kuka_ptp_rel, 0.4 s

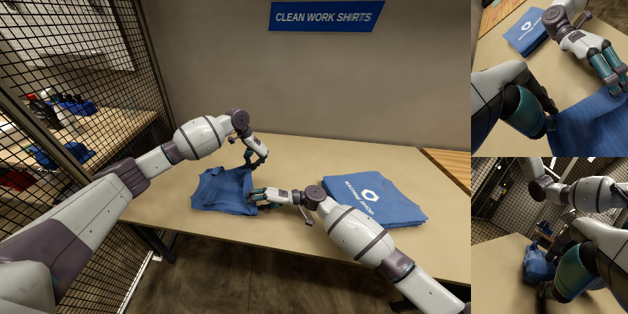R joints 47 40 -49 95 128 -51 -89, 578 -2 42, 0 70 -72, -1 72 70, 42, tips 22 27 153, 30 89 154, 6 89 155. L joints 78 28 -59 86 81 -80 -42, 727 25 135, 0 13 -99, 0 99 13, 0, tips 22 -41 153, 30 -61 154, 4 -59 154. Torso joints 504. Base. Head 10 42. Camera 182 15 680, 73 13 -67, 17 -98 0

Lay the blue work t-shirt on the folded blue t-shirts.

R: GRIP(30.9)
R: SET_thumb({thumb_x -0.1, thumb_y 6.4, thumb_z -0.1})
R: SET_index({index_x 0.0, index_y -3.6, index_z 0.0})
R: SET_middle({middle_x 0.0, middle_y -6.4, middle_z 0.0})
